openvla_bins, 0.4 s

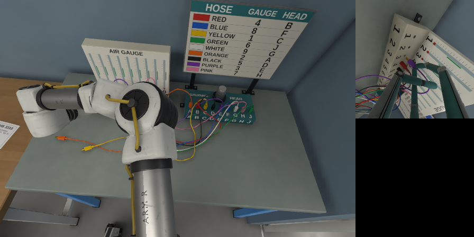R -273 -105 752, 37 -39 84, 8 -89 -45, 34, tips 0 53 154, 8 5 201, -7 3 200. Base. Camera 692, 6 -53 -84

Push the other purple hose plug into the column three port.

126 131 129 131 122 132 28 128 128 128 128 128 128 128 128 128 128 128 128
